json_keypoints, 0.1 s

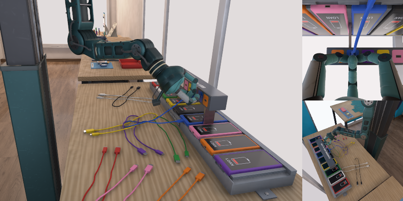R 442 -271 158, 88 -5 -47, 29 85 44, 19, tips 0 -16 138, 15 9 137, 17 -10 118. Base. Camera 61 -925 412, 29 89 -36, 95 -30 4
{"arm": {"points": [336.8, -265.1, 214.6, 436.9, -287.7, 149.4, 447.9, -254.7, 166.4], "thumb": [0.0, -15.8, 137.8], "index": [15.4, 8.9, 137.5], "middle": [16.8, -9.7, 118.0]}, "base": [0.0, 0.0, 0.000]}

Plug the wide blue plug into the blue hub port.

{"arm": {"points": [338.1, -264.7, 214.6, 437.9, -287.4, 149.1, 449.1, -254.2, 166.2], "thumb": [0.0, -16.7, 137.7], "index": [16.4, 9.9, 137.5], "middle": [15.8, -8.7, 118.0]}}
